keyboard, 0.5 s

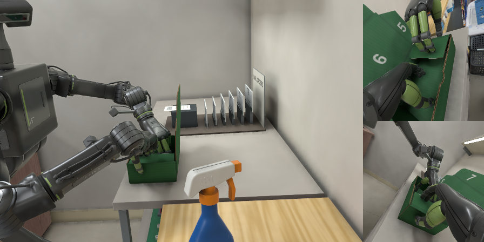R -144 388 893, 4 91 41, 8 -41 91, 49, tips 14 14 124, 24 79 125, 6 79 125, -9 40 66, -22 40 59. L -116 435 1010, 0 100 0, -67 0 74, 69, tips 16 -6 125, 24 -90 125, 7 -91 125, -10 -41 64, -22 -40 58. Base. Camera 1272, -2 29 96, 100 7 0

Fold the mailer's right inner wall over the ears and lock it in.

R> d1 f5 w1 k13 q1 j2 x28 thumb 1 11 -1 index -1 -9 0 middle 0 -8 0 L> z2
